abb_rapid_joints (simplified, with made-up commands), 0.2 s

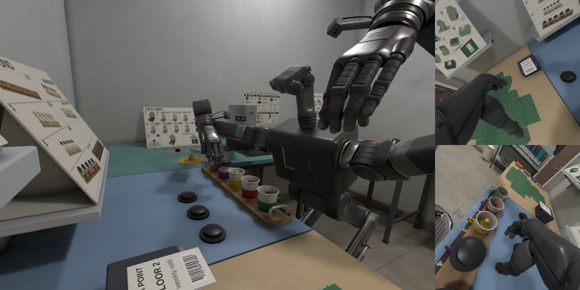R joints 120 64 -73 120 118 -73 -17, 446 -168 101, 0 2 -100, 25 97 2, 64, tips 15 7 124, 24 86 126, 7 86 125, -10 40 64, -21 39 57. L joints 153 56 -80 94 94 -103 39, 516 300 303, 0 0 -100, -100 0 0, 96, tips 15 12 123, 21 -106 124, 4 -106 125, -13 -107 122, -28 -104 102. Torso joints 72. Base. Camera 861 443 327, -56 -80 -21, -82 57 3
T_ROB_R: MoveAbsJ [120.4,64.3,-73.4,119.7,117.6,-72.6,-16.5], v10, fine, tool0;
T_ROB_R: g_MoveTo 64.2;
T_ROB_R: Set_thumb [15.0,6.9,124.3];
T_ROB_R: Set_index [24.0,86.4,125.5];
T_ROB_R: Set_middle [6.6,85.7,125.3];
T_ROB_R: Set_ring [-9.8,39.9,64.2];
T_ROB_R: Set_little [-21.1,39.3,56.8];
T_ROB_L: MoveAbsJ [153.4,55.8,-80.4,93.6,93.9,-103.3,38.7], v10, fine, tool0;
T_ROB_L: g_MoveTo 96.0;
T_ROB_L: Set_thumb [15.0,12.0,123.1];
T_ROB_L: Set_index [21.1,-105.7,124.2];
T_ROB_L: Set_middle [4.0,-106.2,125.3];
T_ROB_L: Set_ring [-12.5,-106.9,121.5];
T_ROB_L: Set_little [-28.1,-104.4,102.2];
Set_torso [71.8];
Set_base [0.0,0.0,0.0];

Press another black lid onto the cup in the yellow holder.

T_ROB_R: MoveAbsJ [121.2,58.4,-75.9,114.8,106.6,-69.7,-2.8], v300, fine, tool0;
T_ROB_R: g_MoveTo 64.4;
T_ROB_R: Set_thumb [15.1,7.3,124.3];
T_ROB_R: Set_index [24.0,86.6,125.5];
T_ROB_R: Set_middle [6.6,85.9,125.3];
T_ROB_R: Set_ring [-9.8,39.6,65.6];
T_ROB_R: Set_little [-21.1,39.3,58.8];
T_ROB_L: MoveAbsJ [153.5,55.9,-80.4,93.7,94.0,-103.3,38.7], v10, fine, tool0;
Set_base [-0.1,0.0,0.0];
